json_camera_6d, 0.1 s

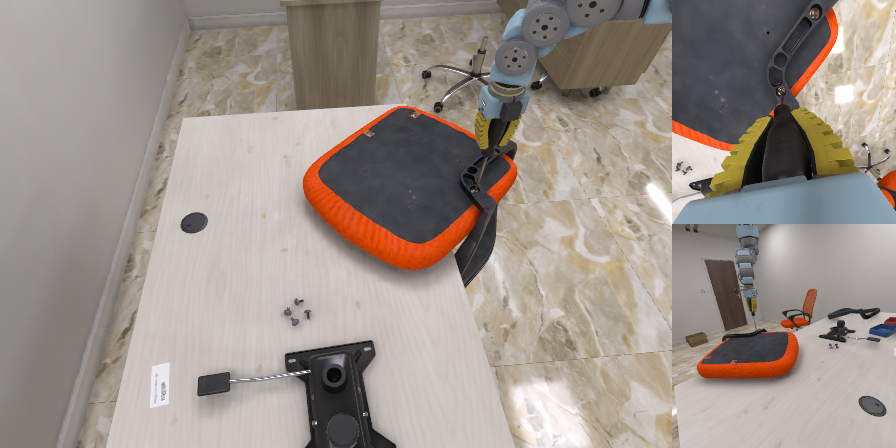R 341 -179 917, 7 61 79, 99 -16 4, 17. Base. Camera 854, -2 -63 -78
{"arm": {"position": [0.341, -0.179, 0.917], "rotation": [-0.150, -0.775, 0.614, 0.986, -0.163, 0.035], "gripper": 0.017}, "base": [0.000, 0.000, 0.000]}

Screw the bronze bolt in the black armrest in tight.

{"arm": {"position": [0.343, -0.181, 0.916], "rotation": [-0.278, -0.745, 0.607, 0.957, -0.266, 0.111], "gripper": 0.004}, "base": [0.000, 0.000, 0.000]}
